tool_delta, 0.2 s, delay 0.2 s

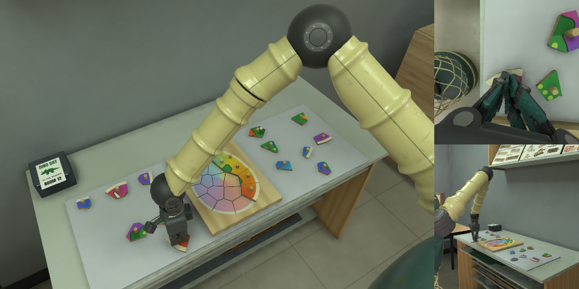R -132 907 500, 1 100 0, -32 0 95, 6. Camera 944, -1 72 69, 100 2 0

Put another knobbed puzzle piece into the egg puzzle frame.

R493501470500500496501
